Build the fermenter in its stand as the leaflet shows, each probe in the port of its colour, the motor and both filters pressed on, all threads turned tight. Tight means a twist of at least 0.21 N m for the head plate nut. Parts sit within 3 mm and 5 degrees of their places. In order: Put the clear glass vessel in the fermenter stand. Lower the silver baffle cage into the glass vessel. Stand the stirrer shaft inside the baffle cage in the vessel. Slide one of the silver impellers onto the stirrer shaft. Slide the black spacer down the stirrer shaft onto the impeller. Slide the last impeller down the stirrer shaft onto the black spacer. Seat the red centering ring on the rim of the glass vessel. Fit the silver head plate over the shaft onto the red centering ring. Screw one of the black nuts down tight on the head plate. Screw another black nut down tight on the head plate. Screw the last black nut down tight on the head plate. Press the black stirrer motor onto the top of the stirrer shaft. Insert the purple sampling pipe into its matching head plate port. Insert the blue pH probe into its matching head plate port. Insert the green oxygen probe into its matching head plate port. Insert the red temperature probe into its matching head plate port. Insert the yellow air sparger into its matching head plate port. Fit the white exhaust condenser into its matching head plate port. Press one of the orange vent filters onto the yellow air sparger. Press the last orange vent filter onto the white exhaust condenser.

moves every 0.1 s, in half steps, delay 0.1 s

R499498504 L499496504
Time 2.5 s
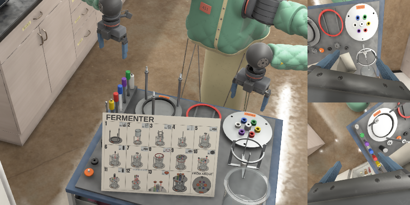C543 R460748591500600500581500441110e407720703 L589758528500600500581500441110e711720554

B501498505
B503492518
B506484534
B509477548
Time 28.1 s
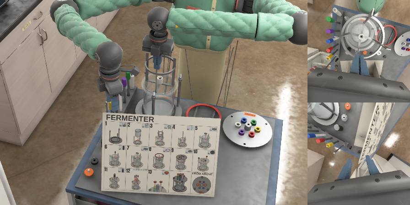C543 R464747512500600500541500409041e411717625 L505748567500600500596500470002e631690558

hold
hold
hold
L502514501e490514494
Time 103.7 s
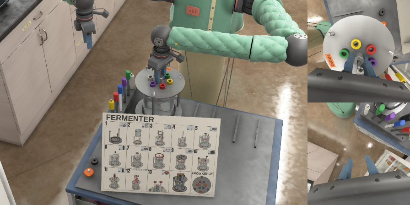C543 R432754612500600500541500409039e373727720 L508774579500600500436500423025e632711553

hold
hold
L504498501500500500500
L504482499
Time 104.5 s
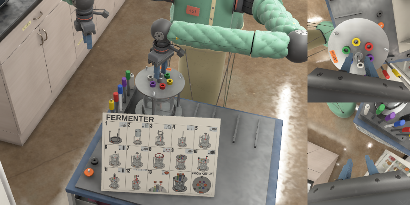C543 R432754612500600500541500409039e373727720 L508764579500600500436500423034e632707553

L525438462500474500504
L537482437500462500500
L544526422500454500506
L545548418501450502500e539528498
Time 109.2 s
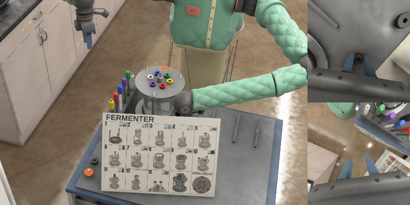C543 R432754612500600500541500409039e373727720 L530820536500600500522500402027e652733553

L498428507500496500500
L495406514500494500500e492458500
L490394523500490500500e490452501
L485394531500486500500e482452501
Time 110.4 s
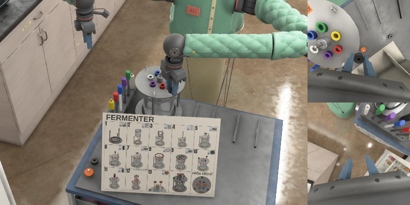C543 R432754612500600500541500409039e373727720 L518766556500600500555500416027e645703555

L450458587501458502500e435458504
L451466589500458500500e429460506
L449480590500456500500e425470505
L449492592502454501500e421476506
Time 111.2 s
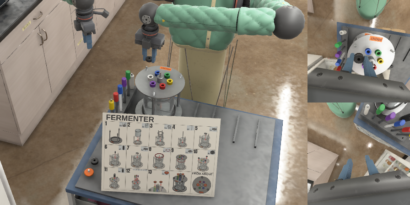C543 R431754612500600500541500409039e373727719 L496759594500600500594500466027e617687559

L500534508500496500500
L503520503
L503510503
L503504503
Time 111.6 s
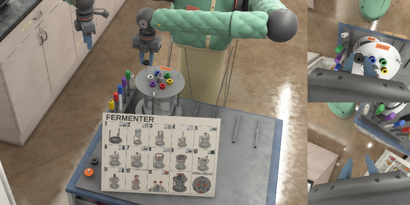C543 R432754612500600500541500409039e373727719 L494767597500600500596500471027e613690559

hold
hold
hold
hold
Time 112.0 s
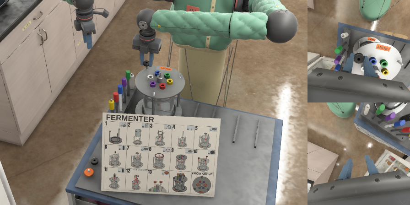C543 R431754612500600500541500409039e373727719 L494768597500600500595500470027e613690558

hold
hold
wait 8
L503502503
L503508503
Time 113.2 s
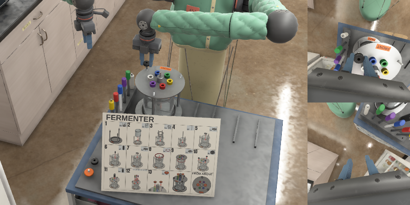C543 R432754612500600500541500409039e373727719 L494768597500600500595500470027e613690558

L502510501
L502508501
L502508501
L502508501
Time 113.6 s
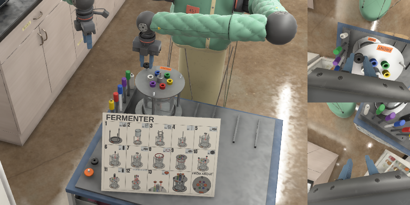C543 R432754612500600500541500409039e373727719 L494770597500600500595500470027e613692558

L502508501
L504508501
L505508503
L503506503e491508498
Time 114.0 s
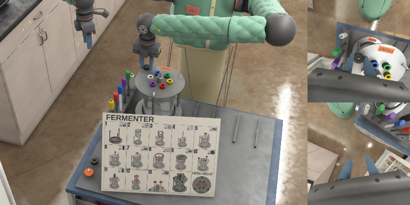C543 R432754612500600500541500409039e373727719 L494773597500600500595500470027e612693557

Le492502500
hold
hold
L502500501
L502500501500506500500
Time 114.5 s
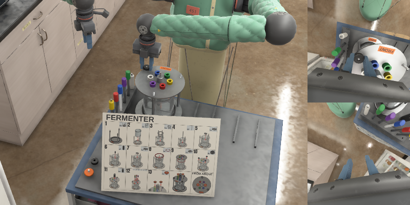C543 R432754612500600500541500409039e373727719 L494773597500600500595500470027e612692558

L502500501500544500500
L502500501500586500500
L502500501500604500500e495542487
L502500501500600500500
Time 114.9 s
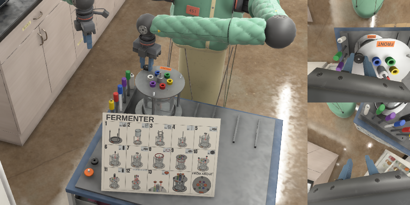C543 R432754612500600500541500409039e373727719 L494773597500600500580500441027e612696557

L502500501500576500500
L504500501500552500500
L504500501500538500500e493514498
L504500501500536500500
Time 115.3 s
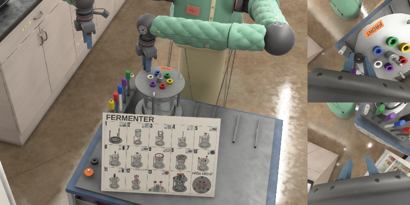C543 R432754612500600500541500409039e373727719 L494773597499600500531500405027e613702555

L504500501500536500500
L504500501500540500500
L504500501500566500500
L504500501500592500500e492530494
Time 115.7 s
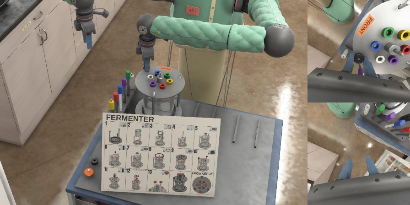C543 R432754612500600500541500409039e373727719 L494773597500600500501500400027e613705554

L504500501498606501500
L504500501498606501500
L504500499500608500500e492534494
L504500499498606501500
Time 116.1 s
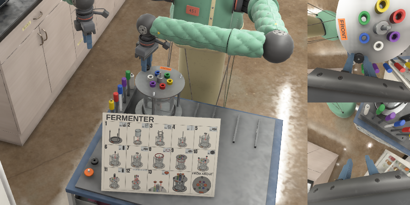C543 R432754612500600500541500409039e373727719 L494773597500600500437500422027e613709553

L504500499498608501500e491528496
R502498501 L504500499498608501500
L504500499498608501500e495528495
L502500499498606501500
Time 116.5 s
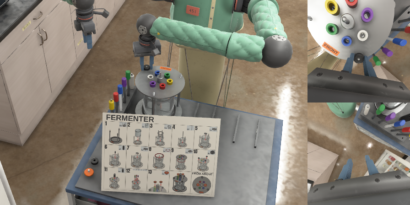C543 R432754612500600500541500409039e373727719 L494773597500600500400500492027e613714552

L502500499498606501500e491522498
L502500499501606502500
L502500499501608502500
L502500499499606502500e493524498
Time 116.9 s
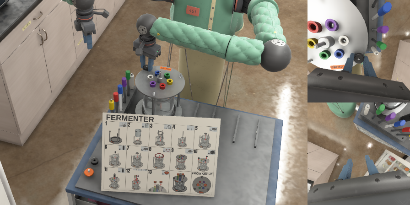C543 R432754612500600500541500409039e373728719 L495773597500600500425500566027e612718552

L502500499499608502500
L502500499501600502510
L502498499500562500500
L501498502500516500500e494504500
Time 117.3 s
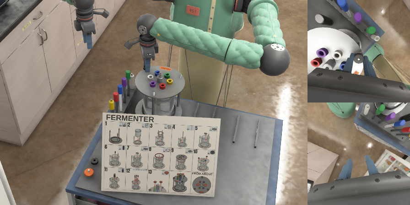C543 R432754612500600500541500409039e373727719 L495773597500600500499500600027e612723551

L501498502501460502500
L502496501501416502500
L504496501500400500500e498488501
L505496503500396500500
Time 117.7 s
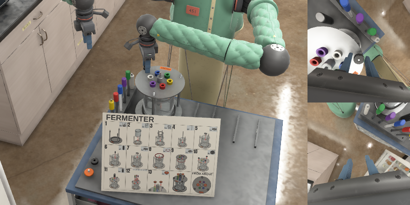C543 R431754612500600500541500409039e373727719 L494773597500600500470500596037e612722551

L503496503500396500500e493482504
L502498501500394500500
L502496501500396500500
L502496501500394500500e494486502
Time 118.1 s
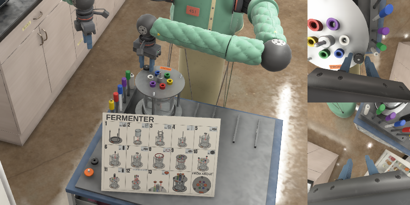C543 R432754612500600500541500409039e373728719 L494773597500600500411500546037e612717552

L502496501500394500500
L502496501500394500500
L503498503500396500500e493484504
L502498501500394500500
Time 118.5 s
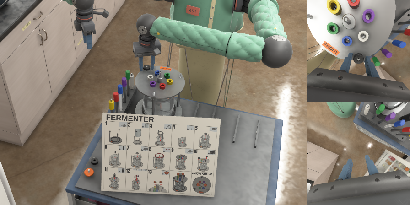C543 R432754612500600500541500409039e373727720 L494773597500600500405500468037e613713553

L502496501500396500500e495482503
L502498501500396500500
L502496501500394500500e493480504
L503496503501400502500
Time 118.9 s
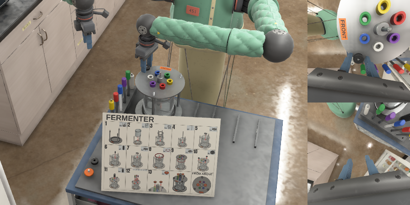C543 R431754612500600500541500409039e373727719 L494773597500600500457500410037e613707554

L505496503501424502500
L504498501500452500500
L502498501500464500500e490494503
L501498502500466500500
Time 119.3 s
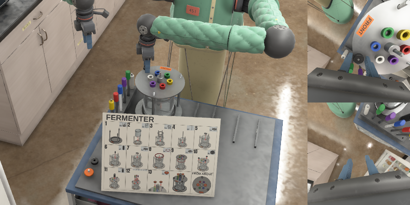C543 R432754612500600500541500409039e373727720 L495773597500600500517500401037e613703555

L502496501500466500500
L502496501500460500500
L503498503500436500500e493486504
L503498503500410500500
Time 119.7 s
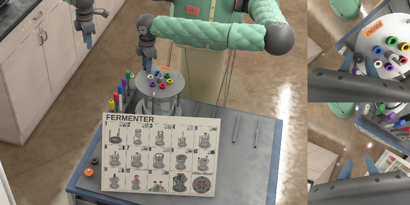C543 R431754612500600500541500409039e373727720 L494773597500600500547500412037e612699556

L502496501500398500500
L502496501500394500500e492474508
L502496501501394502500
L503496503501396502500e490472511
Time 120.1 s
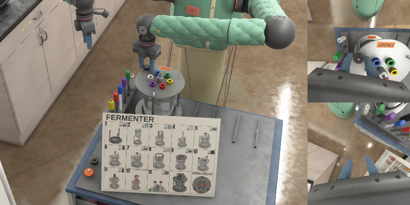C543 R431754612500600500541500409039e373727720 L494773597500600500592500460037e612694557

L504498501500396500500
L502496501500402500500
L502498501500440500500e489486505
hold
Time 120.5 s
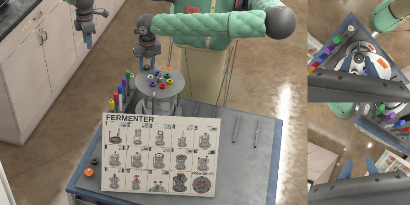C543 R431754612500600500541500409039e373727719 L494773597500600500591500541037e611686560

L502496501500496500500
L502496501501500502463
hold
hold
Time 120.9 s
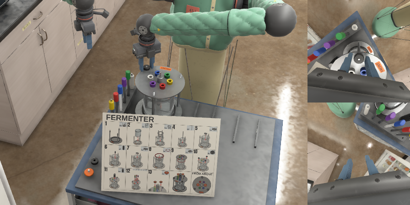C543 R431754612500600500541500409039e373727719 L494773597500600500590500544037e612685560

L503498503
hold
hold
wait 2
L502498501500544500500
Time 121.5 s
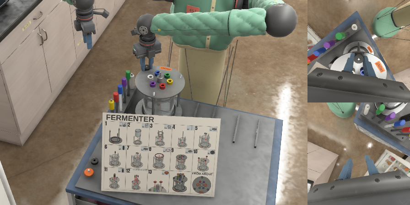C543 R432754612500600500541500409039e373727720 L494773597500600500590500544026e612685560

L502498501500588500500e494542485
L502498501498606501500
L502498501498608501500e494546485
L503498503498604501500
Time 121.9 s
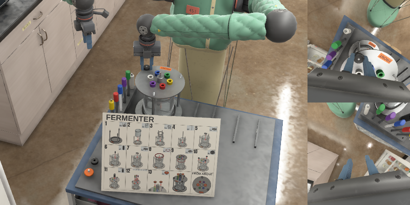C543 R431754612500600500541500409039e373727720 L494773597500600500600500493026e612691558

L503498503498606501500e493538489
L503498503498606501500
L502498501498604501500
L502498501500604500500e493538489
